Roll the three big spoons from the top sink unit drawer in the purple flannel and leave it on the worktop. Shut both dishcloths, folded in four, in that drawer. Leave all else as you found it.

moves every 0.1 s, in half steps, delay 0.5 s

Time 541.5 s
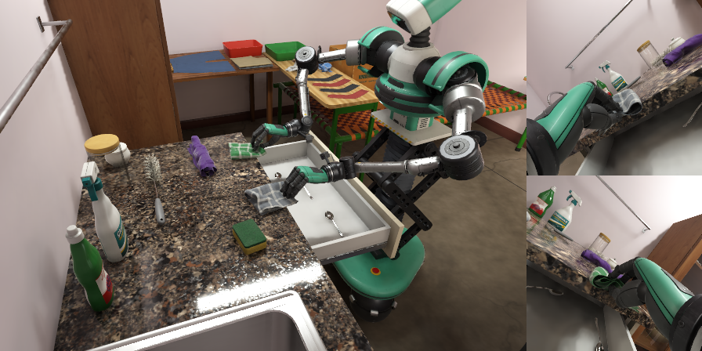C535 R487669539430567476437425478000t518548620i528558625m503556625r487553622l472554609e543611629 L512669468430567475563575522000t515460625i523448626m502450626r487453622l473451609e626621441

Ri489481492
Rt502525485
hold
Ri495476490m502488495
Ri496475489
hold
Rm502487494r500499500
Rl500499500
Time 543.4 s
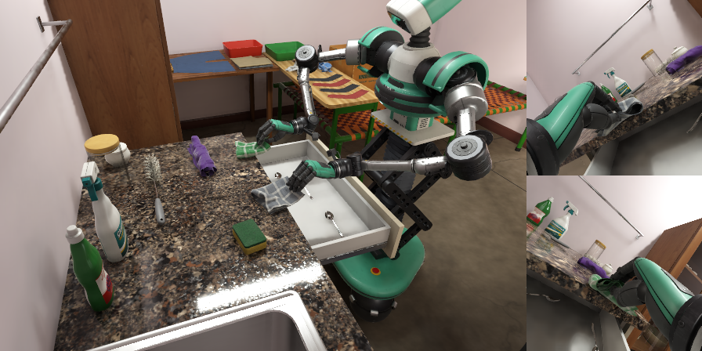C535 R493664540425561474443421480000t515549620i523560627m504557626r487549622l472551609e543610630 L518664470425561474558579520000t515459625i522447626m501450626r487453622l473451609e630621439

R534500504499500502500 L531498509499500502500e513492496
R532502503499500502500 L531500509
R530508502 L529508508499500502500
R528514498 L527514505
R522520496e497512483 L523522503
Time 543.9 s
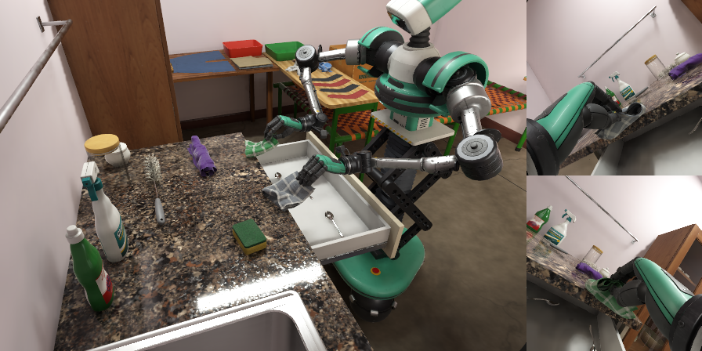C535 R501660540422557473446418481000t515549620i523560627m504557626r487549622l472551609e543611632 L525660472423557473554582519000t515459625i522447626m501450626r487453622l473451609e635619437

R516518495 L517520502
R507510495 L509512500
hold
R500500500
hold
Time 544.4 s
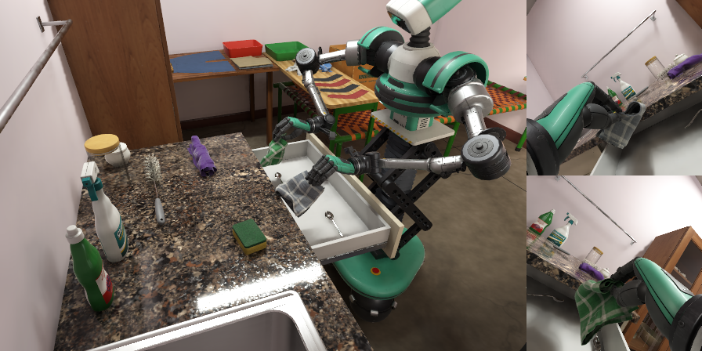C535 R509662541422556473447417482000t515549620i523560627m504557626r487549622l472551609e544613631 L533662474422556473553583518000t515459625i522447626m501450626r487453622l473451609e639619437

hold
hold
hold
L499498502
hold
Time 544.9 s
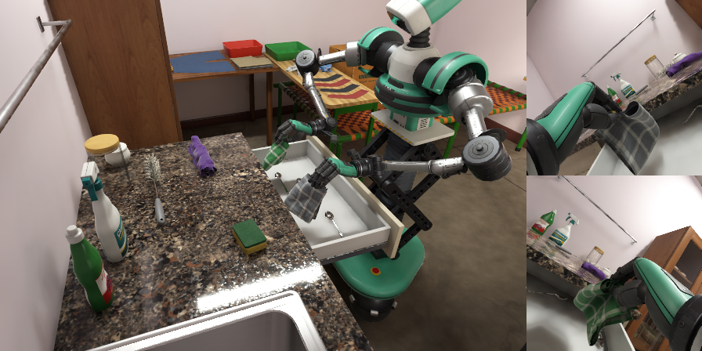C535 R510664540422556473447417482000t515549620i523560627m504557626r487549622l472551609e543615629 L535664474422556473553583518000t515459625i522447626m501450626r487453622l473451609e640620437

hold
hold
hold
hold
hold
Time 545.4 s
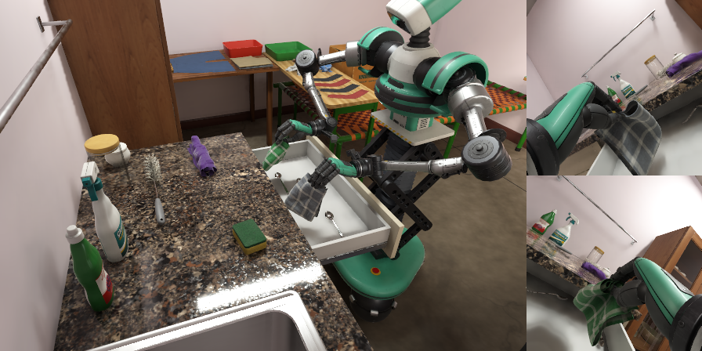C535 R510664540422556473447417482000t515549620i523560627m504557626r487549622l472551609e543615629 L535664474422556473553583518000t515459625i522447626m501450626r487453622l473451609e640620437

hold
hold
hold
hold
hold
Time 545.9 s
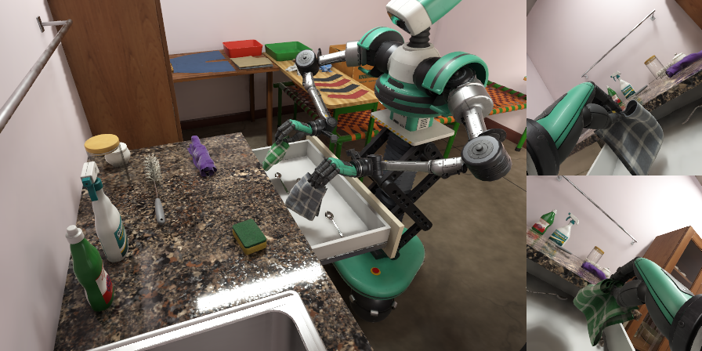C535 R510664540422556473447417482000t515549620i523560627m504557626r487549622l472551609e543615629 L535664474422556473553583518000t515459625i522447626m501450626r487453622l473451609e640620437

hold
hold
hold
hold
hold
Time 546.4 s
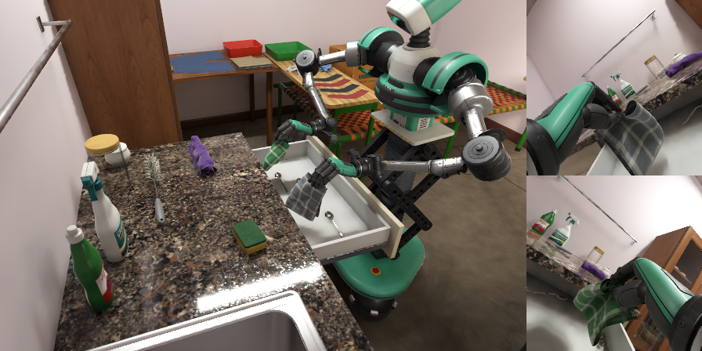C535 R510664540422556473447417482000t515549620i523560627m504557626r487549622l472551609e543615629 L535664474422556473553583518000t515459625i522447626m501450626r487453622l473451609e640620437

hold
hold
hold
hold
hold
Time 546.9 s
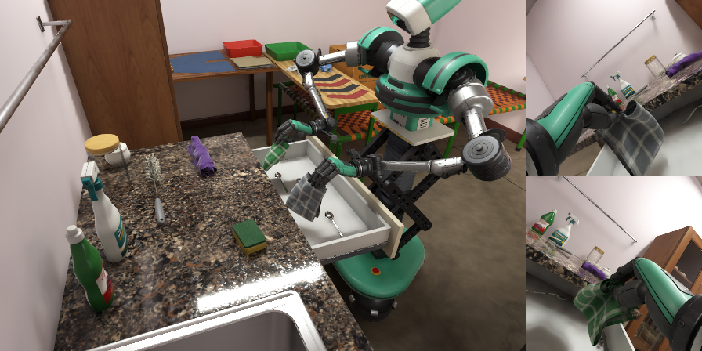C535 R510664540422556473447417482000t515549620i523560627m504557626r487549622l472551609e543615629 L535664474422556473553583518000t515459625i522447626m501450626r487453622l473451609e640620437

hold
hold
hold
hold
hold
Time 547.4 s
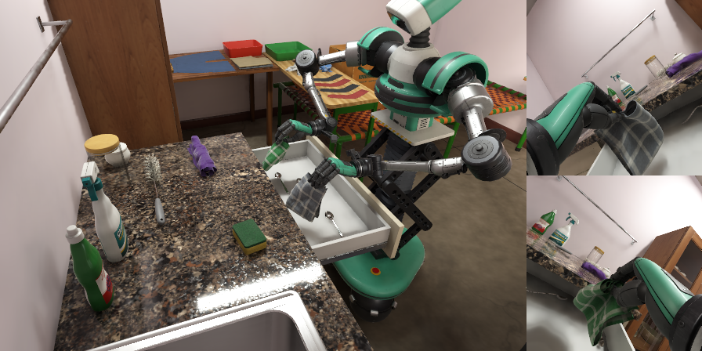C535 R510664540422556473447417482000t515549620i523560627m504557626r487549622l472551609e543615629 L535664474422556473553583518000t515459625i522447626m501450626r487453622l473451609e640620437

hold
L495504484499500502500
L490508470498500504500
L487510464498500504500
L487510464500500504500
L485510463500500504500
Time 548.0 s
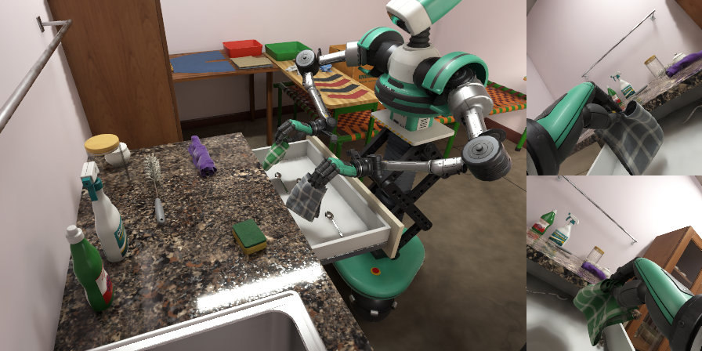C535 R510664540422556473447417482000t515549620i523560627m504557626r487549622l472551609e543615629 L535664474422556473553583518000t515459625i522447626m501450626r487453622l473451609e640620437

L487510464498500504500
L487512464498500504500
L486514466
L484516470e488498501
L483518471
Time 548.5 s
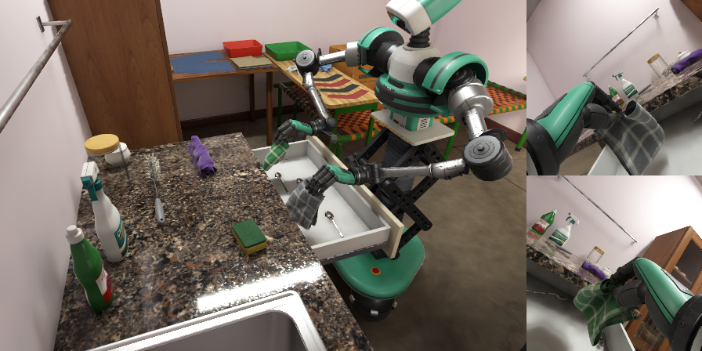C535 R510664540422556473447417482000t515549620i523560627m504557626r487549622l472551609e543615629 L532666466420554473551584518000t515459625i522447626m501450626r487453622l473451609e640620437

L481520470
L483522471501498498500
L483520471
L486522475501500498500
L494526490501500494500
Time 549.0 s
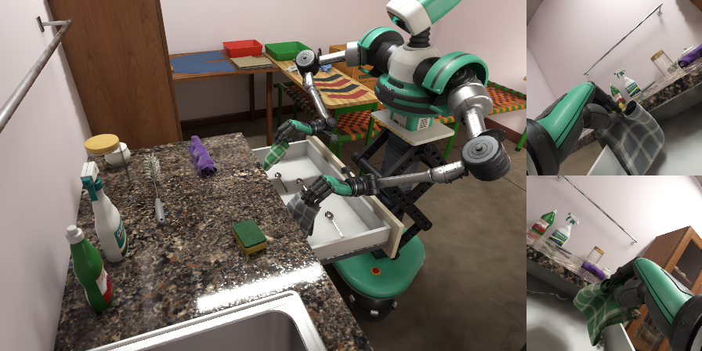C535 R510664540422556473447417482000t515549620i523560627m504557626r487549622l472551609e543615629 L528669458419552472549586517000t515459625i522447626m501450626r487453622l473451609e639620437

L503530508503500490500
L510530521504500488500
L513528522505500487500
L512526521506500483500
L511528519507500481500
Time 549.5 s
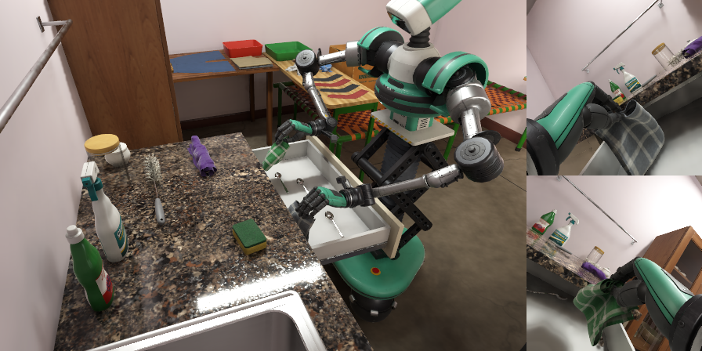C535 R510664540422556473447417482000t515549620i523560627m504557626r487549622l472551609e543615629 L523676450420553472550585518000t515459625i522447626m501450626r487453622l473451609e636622438

L509528518507500481500
L509528518505500480500
L508526515505500480500e494494499
L507526513507500481500e492492498
L505524512508500479500
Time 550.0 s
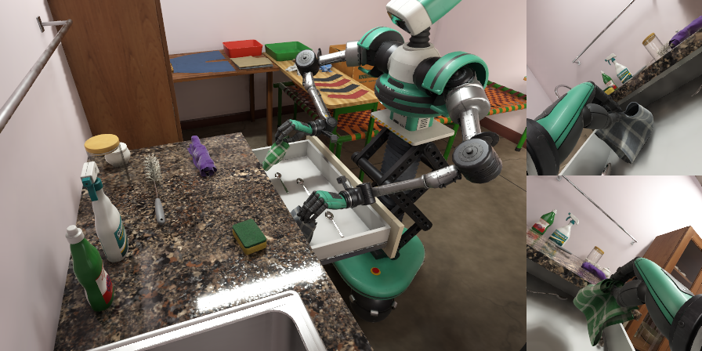C535 R510664540422556473447417482000t515549620i523560627m504557626r487549622l472551609e543615629 L526684455427564475560577521000t515459625i522447626m501450626r487453622l473451609e636623438

L505524512508500479500
L505522512507500481500
L504522509506500483500
L504514506504500488500
hold
